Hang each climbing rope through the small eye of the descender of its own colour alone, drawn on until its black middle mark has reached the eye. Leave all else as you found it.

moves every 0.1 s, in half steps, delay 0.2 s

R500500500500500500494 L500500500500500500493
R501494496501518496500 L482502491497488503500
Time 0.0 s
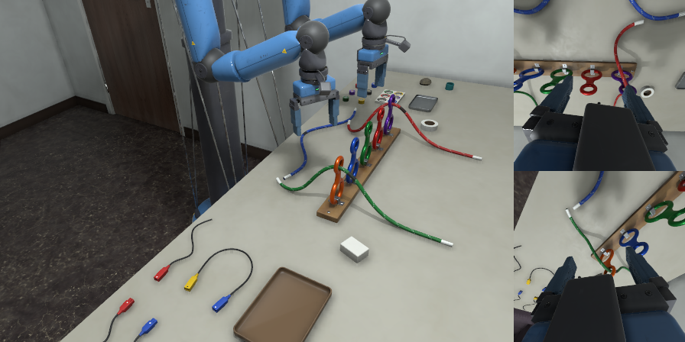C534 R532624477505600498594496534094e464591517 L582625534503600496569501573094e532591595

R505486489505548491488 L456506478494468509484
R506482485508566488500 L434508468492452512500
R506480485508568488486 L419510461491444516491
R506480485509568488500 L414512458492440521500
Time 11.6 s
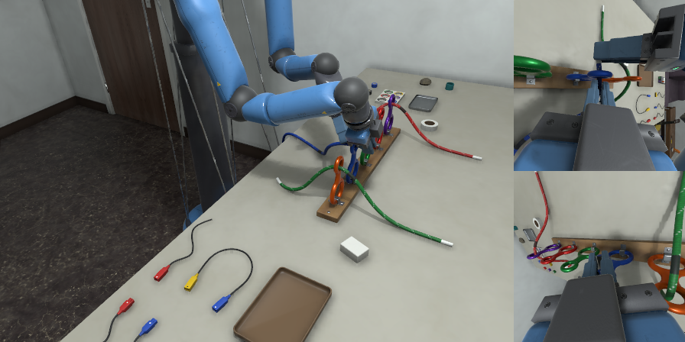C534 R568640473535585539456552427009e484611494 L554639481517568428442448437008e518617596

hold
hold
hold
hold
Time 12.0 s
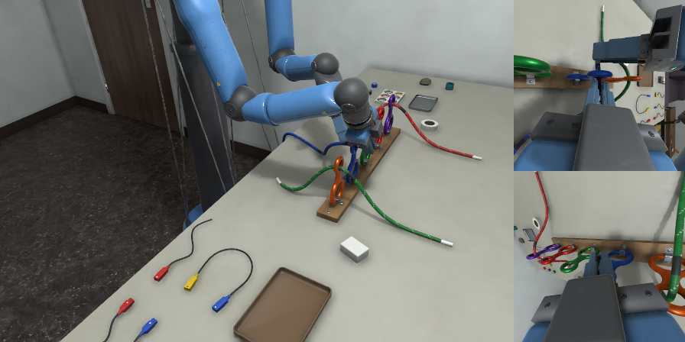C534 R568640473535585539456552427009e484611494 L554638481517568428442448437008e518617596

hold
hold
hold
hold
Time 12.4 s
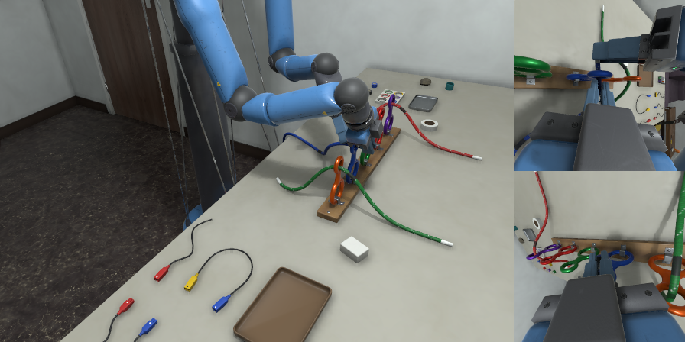C534 R568640473535585539456552427009e484611494 L554638481517568428442448437008e518617596

hold
hold
hold
hold
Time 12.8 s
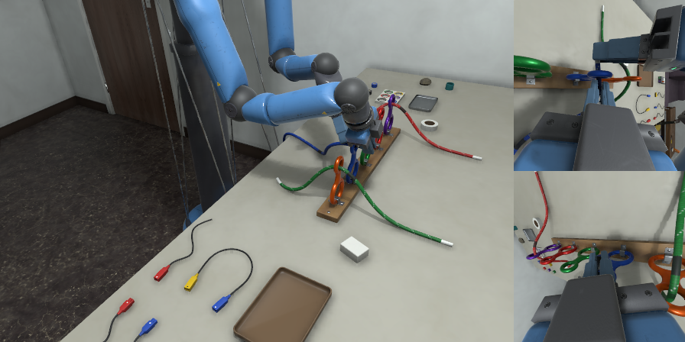C534 R568640473535585539456552427009e484611494 L554638481517568428442448437008e518617596

hold
hold
hold
hold
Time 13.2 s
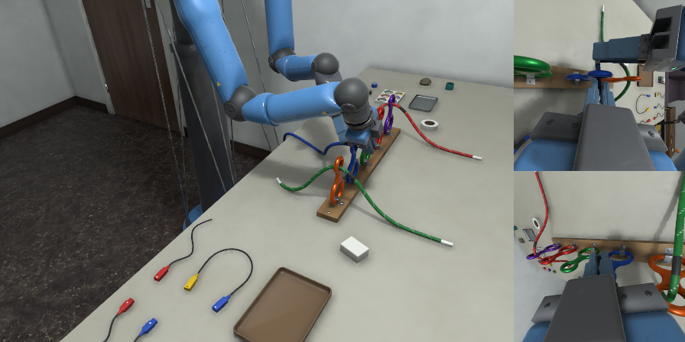C534 R568640473535585539456552427009e484611494 L554638481517568428442448437008e518617596

hold
hold
hold
hold
hold
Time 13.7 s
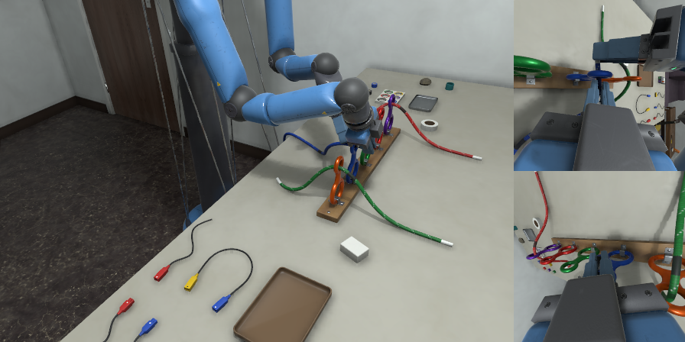C534 R568640473535585539456552427009e484611494 L554638481517568428442448437008e518617596

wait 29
L500500500500500500518
hold
hold
hold
hold
hold
R505500497498500499500 L499496504
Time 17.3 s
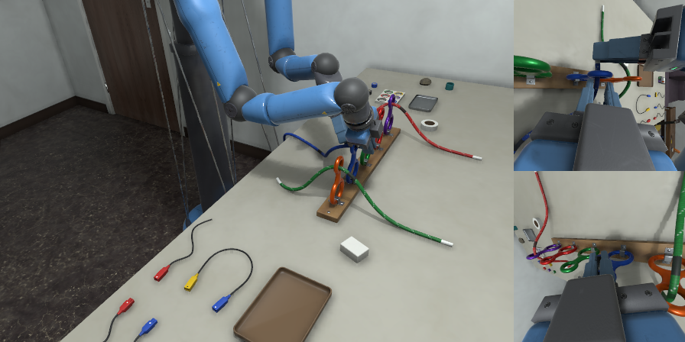C534 R568640473535585539456552427009e484611494 L554639481517568428442448437026e518617596

R526506482488504497500 L499482520502500501500
R547512465477506494500 L503470542504500501504
R557516458471508494500 L523472566513498499500
R563518453467510491500 L548480582522496496500
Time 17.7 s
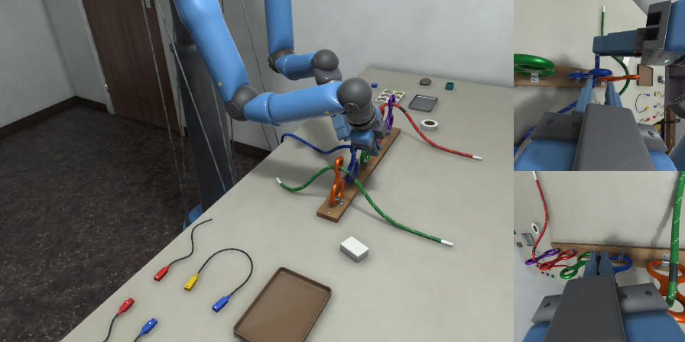C534 R574641469538587530455546423009e486610494 L554635486517569429442449437030e517617599

R565520451467510491500 L561484589528494495500
R563522451467510491500 L563484590530494496505
R563530453468508489500 L561482589528494495500
R562540455468508489500 L557484586528494495500
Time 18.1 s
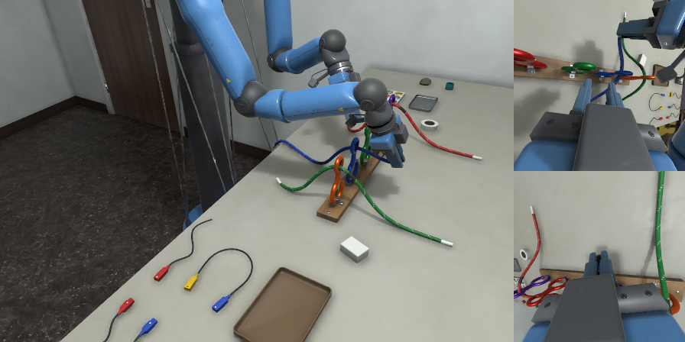C534 R588646459545589506452529417009e492607493 L566631505521580444443464426035e517617600

R560548454470508490500 L549486571524494496500
R559554458472508490500 L536490551517496498500
R559556458470510490500 L520496526
R557554458470510490500 L506498508
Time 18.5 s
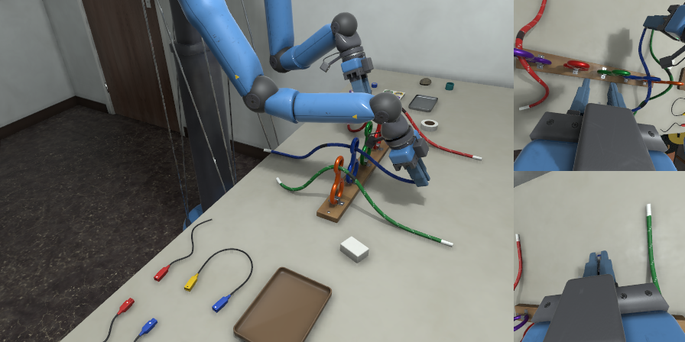C534 R601657449551585484449514415009e499603493 L576628521525588459445478419035e519617598

R547544465475506491500
R537536471479506492500 L500500500
R526526482487504494500
R512510495
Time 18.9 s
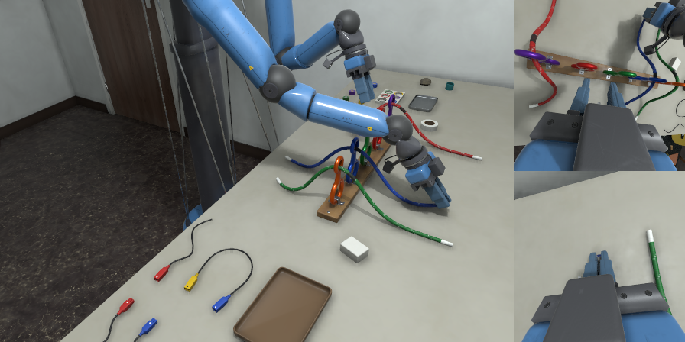C534 R612667441554576465444501417009e511594490 L577628522525588460445479419035e519617598

R502502499498500499500
hold
hold
hold
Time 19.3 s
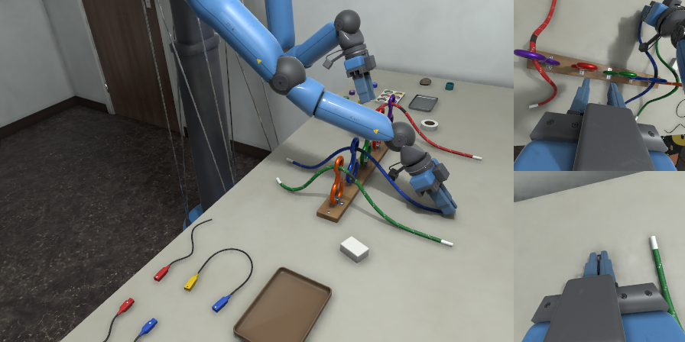C534 R614669440555575463444500417009e514591489 L577628522525588460445479419035e519617598

hold
hold
R498498499500500500522 L515498523
L530498548
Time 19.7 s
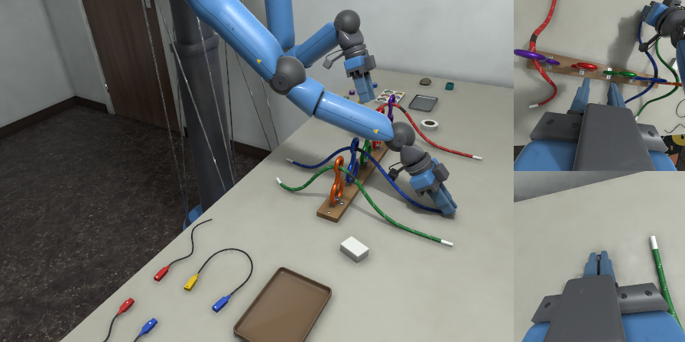C534 R614669440555575463444500417009e514591489 L577628522525588460445479419035e519617598

L544498568
R499498502 L551500578
R489482511 L550500576499500502500
R478466521 L545498570
